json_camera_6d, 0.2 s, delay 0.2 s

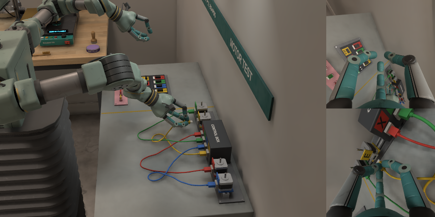R 83 42 1506, 77 49 41, -63 68 37, 5, tips 0 -4 145, 13 4 146, -13 4 146. L -70 -312 1695, 74 41 54, 61 -75 -26, 21, tips 0 18 147, 16 -9 147, -16 -9 146. Base. Camera 914, -1 -84 -55
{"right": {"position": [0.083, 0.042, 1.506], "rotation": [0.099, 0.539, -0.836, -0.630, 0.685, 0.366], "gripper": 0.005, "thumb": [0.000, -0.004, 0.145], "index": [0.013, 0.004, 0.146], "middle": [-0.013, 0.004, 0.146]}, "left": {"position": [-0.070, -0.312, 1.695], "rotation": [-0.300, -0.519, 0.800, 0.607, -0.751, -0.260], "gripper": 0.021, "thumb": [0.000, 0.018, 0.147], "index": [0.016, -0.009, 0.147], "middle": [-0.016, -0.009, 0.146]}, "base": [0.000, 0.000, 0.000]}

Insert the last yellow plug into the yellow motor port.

{"right": {"position": [0.090, 0.043, 1.508], "rotation": [0.103, 0.545, -0.832, -0.631, 0.682, 0.369], "gripper": 0.000, "thumb": [0.000, -0.002, 0.143], "index": [-0.005, 0.002, 0.137], "middle": [0.005, 0.001, 0.137]}, "left": {"position": [-0.070, -0.313, 1.695], "rotation": [-0.300, -0.520, 0.800, 0.607, -0.751, -0.260], "gripper": 0.021, "thumb": [0.000, 0.019, 0.147], "index": [0.016, -0.009, 0.147], "middle": [-0.016, -0.009, 0.147]}, "base": [0.000, 0.000, 0.000]}
